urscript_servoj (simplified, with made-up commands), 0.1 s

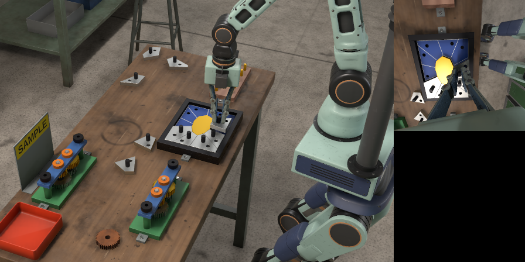R joints -16 10 -1 132 1 37 82, 360 86 73, 1 0 -100, -93 -38 -1, 12. Torso joints 345. Base. Camera -248 1374 1126, 37 -70 -62, -87 -49 3
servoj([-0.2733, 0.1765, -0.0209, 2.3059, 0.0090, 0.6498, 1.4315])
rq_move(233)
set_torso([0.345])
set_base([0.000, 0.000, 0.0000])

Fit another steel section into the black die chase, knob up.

servoj([-0.2728, 0.1911, -0.0203, 2.3107, 0.0098, 0.6307, 1.4286])
rq_move(255)
